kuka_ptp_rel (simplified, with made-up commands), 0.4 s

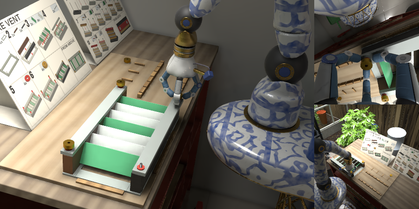R joints 2 6 5 141 -1 33 -33, 336 13 84, 0 0 -100, 80 60 0, 30, tips 0 -23 132, 20 12 133, -20 11 133. Torso joints 535. Camera 147 1092 707, 19 -84 -51, -96 -28 9

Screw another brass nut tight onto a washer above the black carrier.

PTP_REL {A1 4.22, A2 -0.05, A3 4.36, A4 0.21, A5 -0.86, A6 -0.29, A7 -46.57}
GRIP(30.2)
